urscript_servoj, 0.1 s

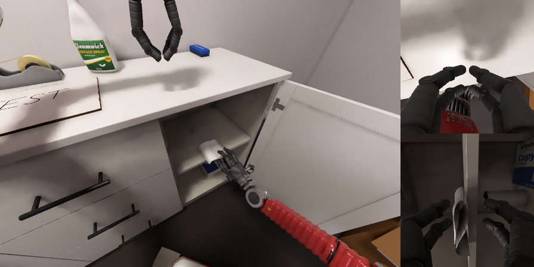R joints 57 27 -71 84 -101 -16 -38, 670 28 446, 71 70 -6, -4 -4 -100, 52, tips 18 -34 147, 18 34 146, -18 34 147, -18 -34 147. L joints 147 38 -84 88 -64 115 -3, 563 207 921, 0 0 -100, 49 -87 0, 4, tips 18 10 147, 18 -10 147, -18 -10 147, -18 10 147. Torso joints 87. Head 16 44. Camera 247 23 1001, 69 20 -70, 28 -96 0
servoj([0.9933, 0.4744, -1.2328, 1.4660, -1.7578, -0.2824, -0.6570]) # right
rq_move(149) # right
set_thumb([0.018, -0.034, 0.147]) # right
set_index([0.018, 0.034, 0.146]) # right
set_middle([-0.018, 0.034, 0.147]) # right
set_ring([-0.018, -0.034, 0.147]) # right
servoj([2.5719, 0.6615, -1.4662, 1.5352, -1.1140, 2.0095, -0.0524]) # left
rq_move(247) # left
set_thumb([0.018, 0.010, 0.147]) # left
set_index([0.018, -0.010, 0.147]) # left
set_middle([-0.018, -0.010, 0.147]) # left
set_ring([-0.018, 0.010, 0.147]) # left
set_torso([0.087])
set_head([0.2789, 0.7691])

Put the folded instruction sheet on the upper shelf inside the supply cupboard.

servoj([0.9902, 0.4756, -1.2249, 1.4724, -1.7499, -0.2757, -0.6680]) # right
set_thumb([0.018, -0.034, 0.146]) # right
set_index([0.018, 0.035, 0.146]) # right
set_index([0.018, -0.009, 0.147]) # left
